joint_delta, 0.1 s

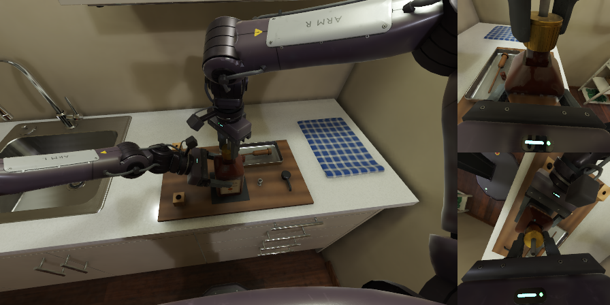R joints 123 17 -116 97 -71 29 43, 479 -50 210, 0 0 -100, 82 57 0, 38. L joints 87 41 -117 99 -5 24 67, 479 -42 104, 1 -89 -45, -100 0 0, 88. Torso joints 814. Base. Camera 132 -8 611, 64 -8 -76, -12 -99 0

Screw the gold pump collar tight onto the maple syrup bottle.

R494503502500498495782490 L501500500500498501501488 T498 B500500500
